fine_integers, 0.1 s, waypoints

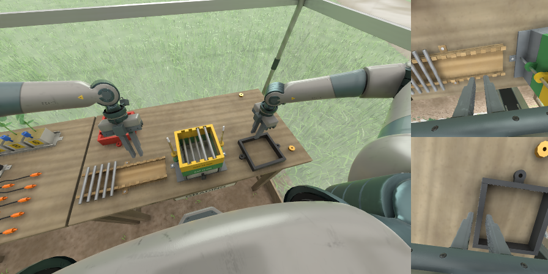R 478 -386 57, 0 0 -100, -100 -5 0, 28. L 461 194 138, -34 -1 -94, 0 -100 1, 19. Base. Camera 125 -19 655, 55 -14 -82, -25 -97 0
47807,-38599,5672,22735,-21630,55,2781,46053,19394,13769,30880,55,-5442,1865,0,0,0

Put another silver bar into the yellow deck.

47773,-38629,5621,22737,-21630,48,2781,44421,28148,9647,30862,63,-5480,1865,10,37,1
